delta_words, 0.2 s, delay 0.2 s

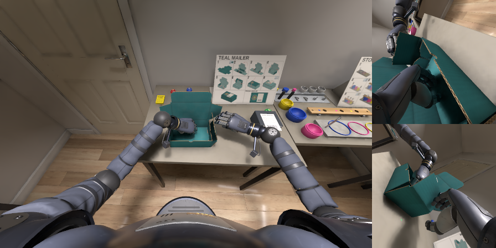R 184 522 398, -47 64 61, -78 -63 5, 43, tips 15 18 124, 21 75 125, 4 76 125, -12 77 122, -28 79 109. L 8 586 392, 1 91 42, -100 -1 5, 26, tips 15 -26 124, 21 -67 125, 4 -67 126, -13 -68 122, -27 -69 109. Base. Head 0 53. Camera 607, 0 80 61, 100 0 0

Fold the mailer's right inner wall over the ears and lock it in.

R left 55 down 17 away 1 tipaway 11 cw 7 tipright 7 open 1t500500500i500501500m500501500r500499500l500499500 L down 10 tipleft 1 open 8t500500500i502485502m500499500l500501500 B500500500 E501500
